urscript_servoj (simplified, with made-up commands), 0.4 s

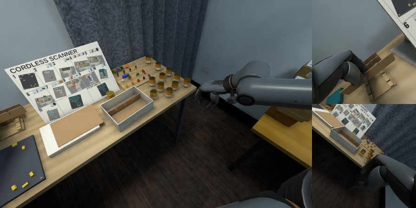R joints 89 113 -109 138 77 -29 18, 473 -306 169, 0 0 -100, 87 49 0, 24, tips 17 26 123, 25 67 124, 6 67 125, -13 40 66. L joints 50 82 -72 72 65 -31 47, 653 602 108, 8 5 -100, -91 -41 -9, 0, tips 17 -39 123, 24 -54 125, 6 -53 124, -13 -41 60. Torso joints 657. Base. Camera 128 -18 610, 65 -15 -74, -22 -97 0
right: servoj([1.5451, 1.9804, -1.8993, 2.4024, 1.3367, -0.5013, 0.3103])
right: rq_move(191)
right: set_thumb([0.017, 0.026, 0.123])
right: set_index([0.025, 0.067, 0.124])
right: set_middle([0.006, 0.067, 0.125])
right: set_ring([-0.013, 0.040, 0.066])
left: servoj([0.8804, 1.4226, -1.2644, 1.2596, 1.1385, -0.5433, 0.8225])
left: rq_move(255)
left: set_thumb([0.017, -0.039, 0.123])
left: set_index([0.024, -0.054, 0.125])
left: set_middle([0.006, -0.053, 0.124])
left: set_ring([-0.013, -0.041, 0.060])
set_torso([0.657])
set_base([0.000, 0.000, 0.0000])

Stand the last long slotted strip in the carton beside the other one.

right: servoj([1.5450, 1.9779, -1.8995, 2.3995, 1.3383, -0.5007, 0.3094])
right: set_thumb([0.017, 0.027, 0.123])
left: servoj([0.7874, 1.6844, -1.2144, 1.7167, 0.9253, -0.6301, 1.1607])
left: set_thumb([0.019, -0.054, 0.118])
left: set_index([0.023, -0.044, 0.121])
left: set_middle([0.006, -0.047, 0.121])
left: set_ring([-0.013, -0.042, 0.056])
set_base([0.000, 0.000, 0.0006])
